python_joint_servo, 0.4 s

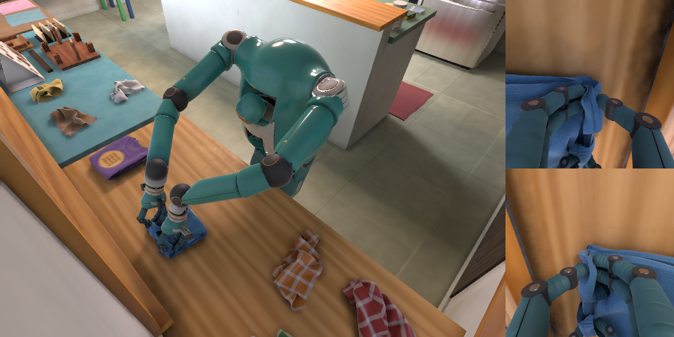R joints 79 17 -72 51 -120 63 52, 632 -9 817, 37 6 -93, -93 -4 -38, 6, tips 0 -11 143, 12 12 144, -12 12 145. L joints 85 34 -92 66 -107 53 60, 632 118 819, 39 -2 -92, 92 3 39, 15, tips 0 16 145, 12 -16 146, -12 -16 146. Torso joints 486. Base. Camera 743 674 1761, -44 -50 -74, -75 67 0
right.servo_j([1.381, 0.291, -1.262, 0.883, -2.088, 1.091, 0.902])
right.gripper.move(0.006)
right.move_thumb(0.000, -0.011, 0.143)
right.move_index(0.012, 0.012, 0.144)
right.move_middle(-0.012, 0.012, 0.145)
left.servo_j([1.479, 0.596, -1.606, 1.145, -1.870, 0.917, 1.055])
left.gripper.move(0.015)
left.move_thumb(0.000, 0.016, 0.145)
left.move_index(0.012, -0.016, 0.146)
left.move_middle(-0.012, -0.016, 0.146)
torso.move(0.486)
base.move(0.000, 0.000, 0.000)

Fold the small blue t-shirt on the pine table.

right.servo_j([1.389, 0.255, -1.260, 0.794, -2.097, 1.040, 0.865])
right.gripper.move(0.017)
right.move_thumb(0.000, -0.017, 0.146)
right.move_index(0.012, 0.017, 0.146)
right.move_middle(-0.012, 0.016, 0.147)
left.servo_j([1.474, 0.569, -1.603, 1.081, -1.887, 0.887, 1.034])
left.gripper.move(0.016)
left.move_thumb(0.000, 0.017, 0.145)
left.move_index(0.012, -0.015, 0.146)
left.move_middle(-0.012, -0.016, 0.147)
